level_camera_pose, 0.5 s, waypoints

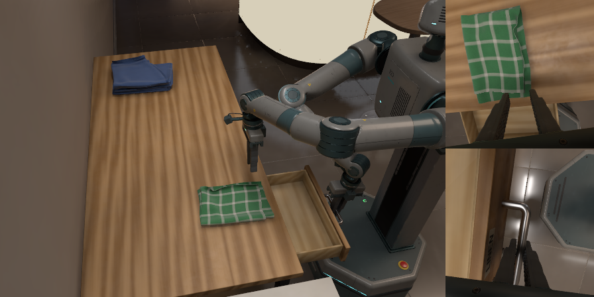R 446 1271 986, -14 99 -3, 97 14 21, 14. L 113 1050 1033, 4 99 -16, -16 17 97, 39. Base. Camera 1972, 0 68 73, 100 0 0
R612818497486599497597514521014 L528762508504599484484517597039 B500500500

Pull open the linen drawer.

R618818498486599498597514521007 L528763508504598483483518597040
